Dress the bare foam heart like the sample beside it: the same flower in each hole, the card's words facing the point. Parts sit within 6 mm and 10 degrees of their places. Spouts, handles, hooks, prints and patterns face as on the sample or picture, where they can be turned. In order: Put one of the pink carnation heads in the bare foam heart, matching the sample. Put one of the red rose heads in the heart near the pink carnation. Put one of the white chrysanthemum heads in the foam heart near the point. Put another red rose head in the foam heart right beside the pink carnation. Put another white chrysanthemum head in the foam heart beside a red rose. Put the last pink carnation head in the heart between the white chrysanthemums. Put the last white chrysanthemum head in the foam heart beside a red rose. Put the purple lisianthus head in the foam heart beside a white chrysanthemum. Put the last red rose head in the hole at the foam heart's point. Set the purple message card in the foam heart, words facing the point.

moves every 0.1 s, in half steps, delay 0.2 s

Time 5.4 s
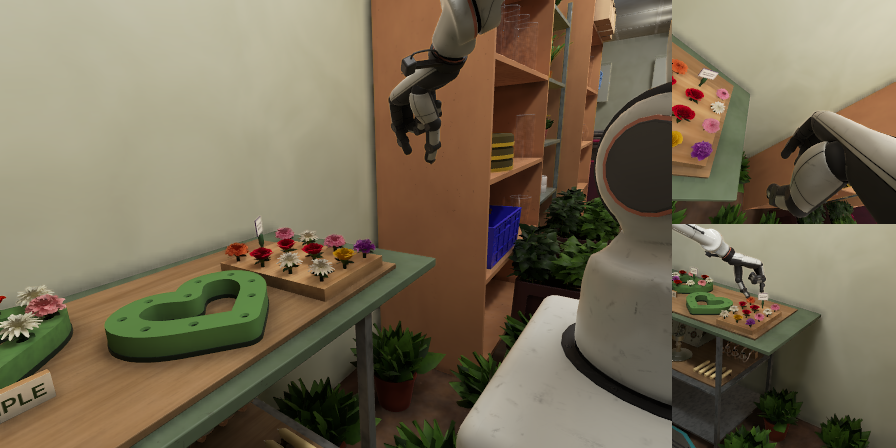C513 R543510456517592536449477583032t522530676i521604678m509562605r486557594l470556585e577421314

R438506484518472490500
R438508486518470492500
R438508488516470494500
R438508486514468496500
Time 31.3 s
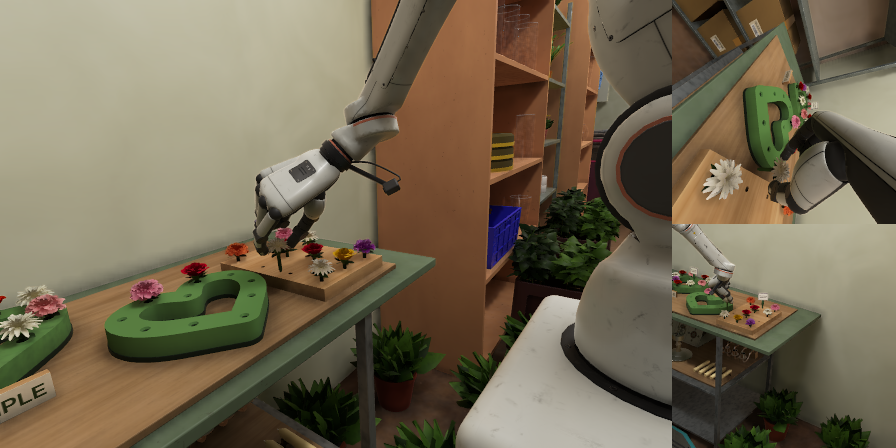C513 R469548424463581546423501436023t521536676i522598677m509562592r486558582l470558575e557425352

R474492427498490500500
R481504448498492500500
R489510472
R496506488
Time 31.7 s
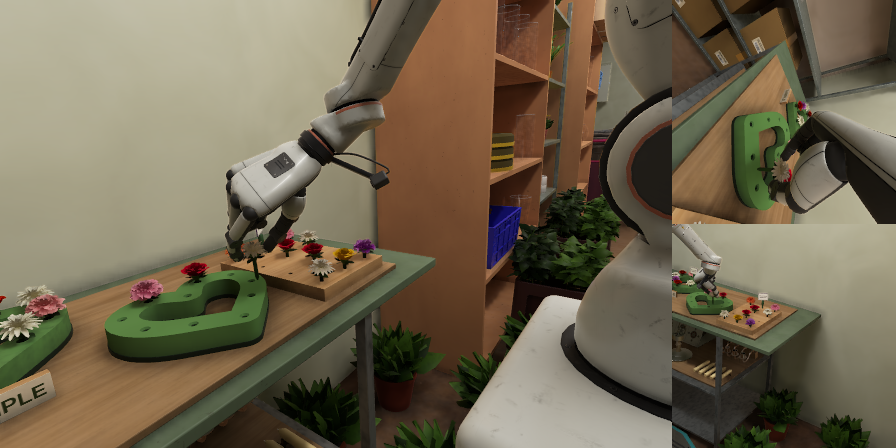C513 R462546407460582542428501431023t521536676i521597677m509564590r486560580l469560572e558423345

hold
hold
Rt501512498i502489498m500500499r500501499
hold
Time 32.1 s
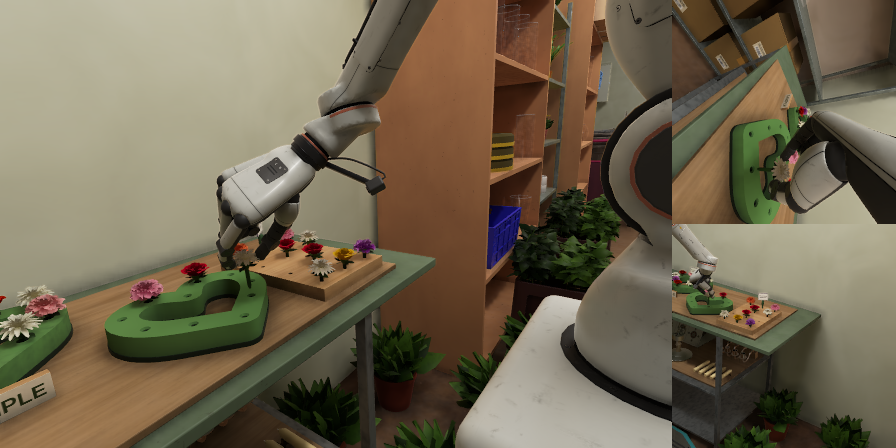C513 R461547404460582541429500430022t522537676i521596677m509564590r486560580l469560572e558423345

hold
hold
R502508500500500504500
R504516502498500506500
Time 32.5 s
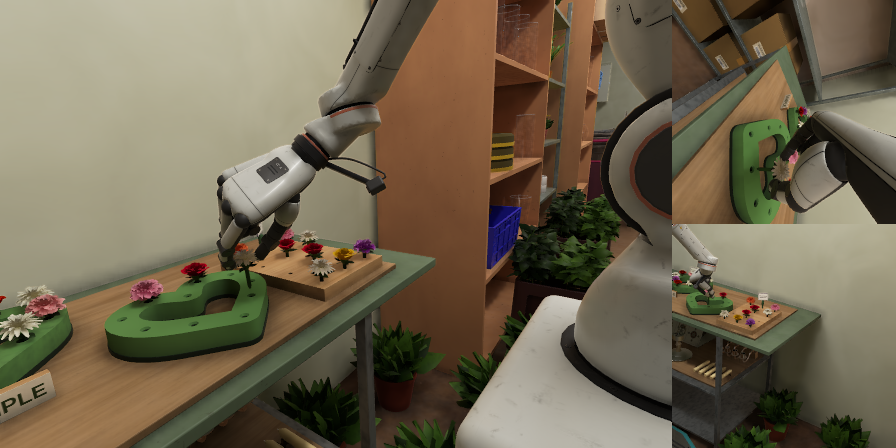C513 R461547404460582541429500430021t522538676i522596678m509564589r486561579l469560572e558423345

R504518502
R504520502500500502500
R502524500
R502526500
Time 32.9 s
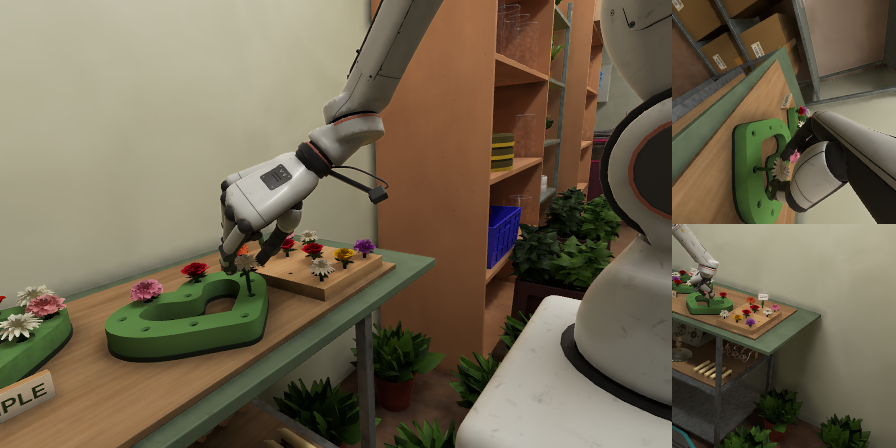C513 R461551405457581540429498430021t522538676i522596678m509564589r486561579l469560572e556425348

R502528498
R502528498
R502524498
R502522498
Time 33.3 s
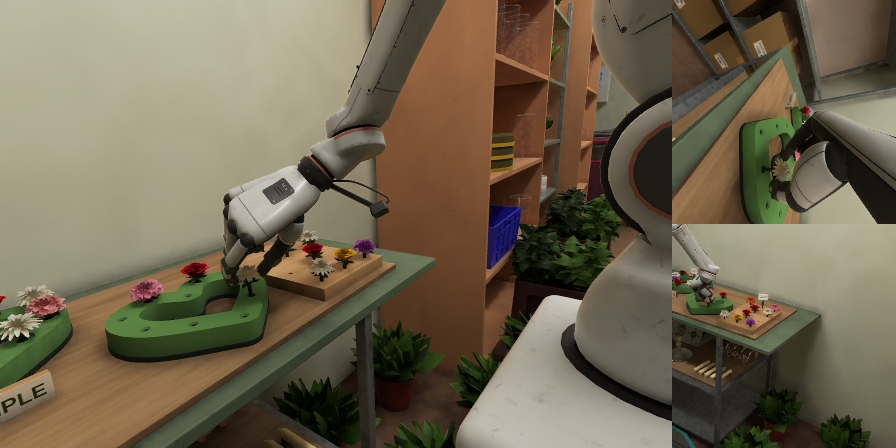C513 R461556405457581541429498430021t521538676i522596678m509564589r486561579l469560572e553426352

hold
hold
R500506500
hold
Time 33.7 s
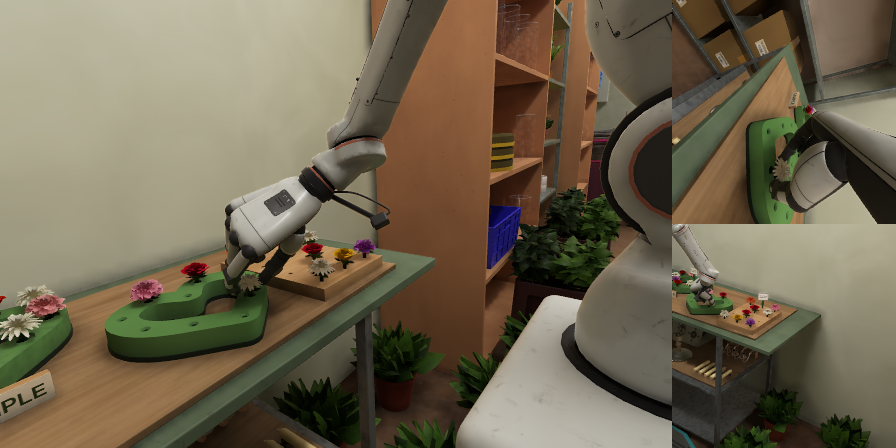C513 R462559405457581541429498430020t520538676i522596678m509564589r486561579l469560572e552427353

Rt502508498i501492498
R500502500t501503500i500497500
Rt500499500i500501500
Rt500499500i500501500
R500500500t500499500i500502500
Rt500498500i500502500
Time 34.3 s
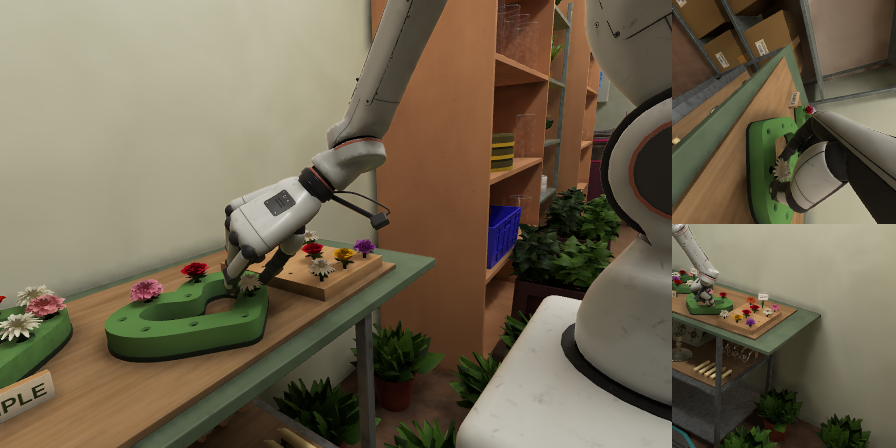C513 R461559405457581541429498430024t520536677i522597678m509564589r486561579l469560572e552427353

R502498498t500494500i500506500m500499503r500499502l500499502
Rt501492500i500508500m500499508r500496504
Ri500505500m500497510r500497509l501497507
Rt501497500m500499510r500499506l501498504
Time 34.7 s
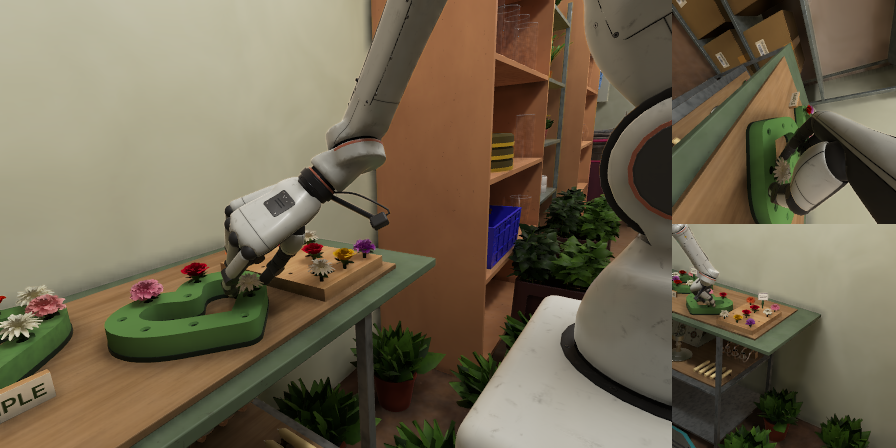C513 R461559405457581540429498430032t520530677i521603678m509563592r486559581l469559574e552427353

R502494500t501500500m500500508r500500504l501498507
R502468506r500500503l501499506
R504442516m500500503
R507440546502504500500r500500503
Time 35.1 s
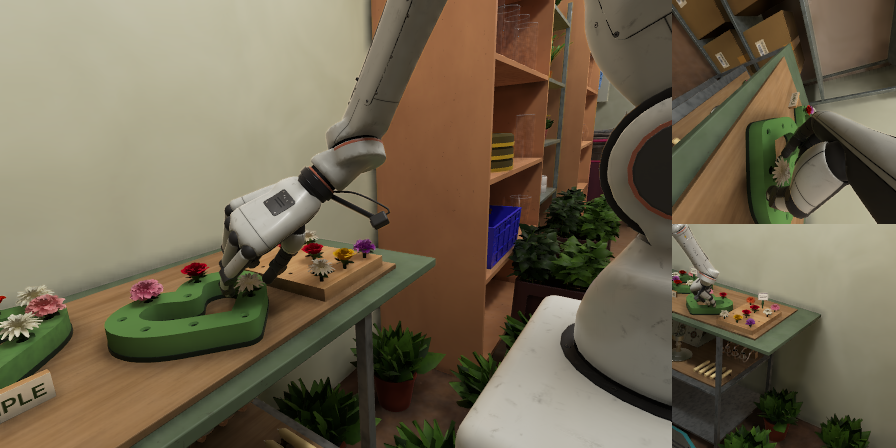C513 R461557405457581540429498430035t521527677i521605678m509562604r486557589l470556582e553426352

R510458576502506500500r500500503l500500501
R512480594500506500500r500500503
R514494602502508500500
R513500604504508500500
